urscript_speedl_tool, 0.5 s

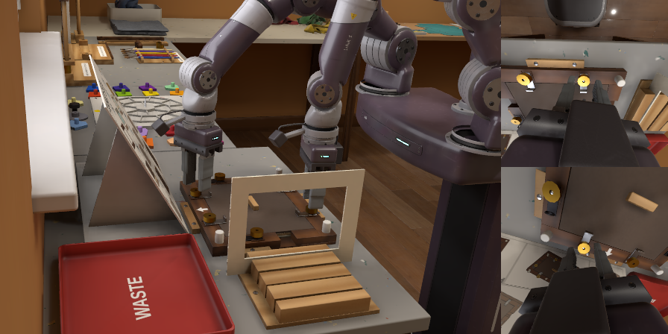R -81 490 1128, 1 100 0, 74 0 -67, 36. L 158 490 1078, 1 100 0, 15 0 -99, 36. Base. Camera 549, 2 37 93, 100 -6 0

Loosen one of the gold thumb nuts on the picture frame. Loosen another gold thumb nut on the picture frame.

speedl(in_tool([0.002, 0.000, 0.028, 0.00, -0.01, 0.00]), a=5) # right
rq_move(254) # right
speedl(in_tool([-0.002, 0.001, 0.028, 0.00, 0.01, 0.00]), a=5) # left
rq_move(255) # left
set_base([0.000, 0.000, 0.000])
